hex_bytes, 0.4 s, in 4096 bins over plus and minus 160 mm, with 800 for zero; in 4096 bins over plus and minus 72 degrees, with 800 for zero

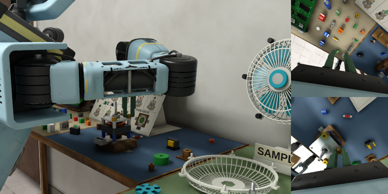R -54 250 1129, 0 100 0, 96 0 27, 15. L -379 200 1406, 0 100 0, 88 0 -47, 29. Base. Camera 371, 0 17 99, 100 -1 0

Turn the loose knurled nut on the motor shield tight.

8008008007FD801AC4FFF800800800800800800BD4800800800
